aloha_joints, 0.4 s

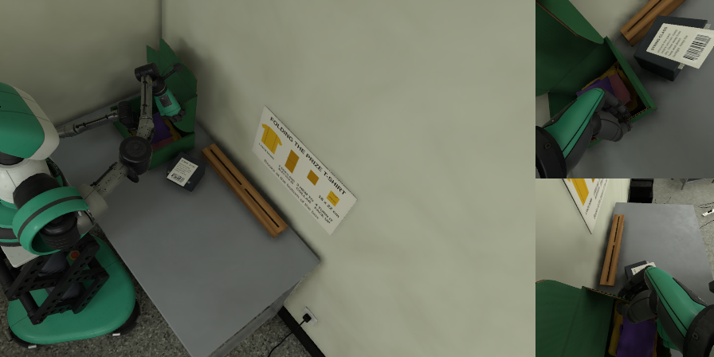R joints 93 -12 -82 45 54 -102 169, 614 66 273, 56 21 -80, -19 -91 -37, 11, tips 13 32 124, 21 57 125, 4 60 125, -13 63 121, -28 57 109. L joints 25 14 -26 106 14 -103 29, 456 110 95, -31 0 -95, -95 0 31, 0, tips 16 -40 123, 21 -53 125, 4 -55 124, -13 -55 123, -27 -53 109. Torso joints 313. Base. Camera -49 -825 1534, 48 30 -82, 74 -64 19
[0.442, 0.241, -0.456, 1.857, 0.246, -1.793, 0.510, 0.00, 0.016, -0.040, 0.123, 0.021, -0.053, 0.125, 0.004, -0.055, 0.124, -0.013, -0.055, 0.123, -0.027, -0.053, 0.109, 1.617, -0.212, -1.433, 0.781, 0.938, -1.781, 2.955, 0.12, 0.013, 0.032, 0.124, 0.021, 0.057, 0.125, 0.004, 0.060, 0.125, -0.013, 0.063, 0.121, -0.028, 0.057, 0.109, 0.313, 0.000, 0.000, 0.000]

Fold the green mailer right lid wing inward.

[0.442, 0.240, -0.456, 1.858, 0.247, -1.796, 0.511, 0.00, 0.018, -0.057, 0.116, 0.020, -0.044, 0.121, 0.004, -0.052, 0.123, -0.013, -0.052, 0.122, -0.027, -0.052, 0.109, 1.616, -0.212, -1.433, 0.781, 0.938, -1.782, 2.956, 0.32, 0.014, 0.024, 0.124, 0.021, 0.069, 0.125, 0.004, 0.070, 0.125, -0.012, 0.075, 0.121, -0.028, 0.071, 0.109, 0.313, 0.000, 0.000, 0.000]
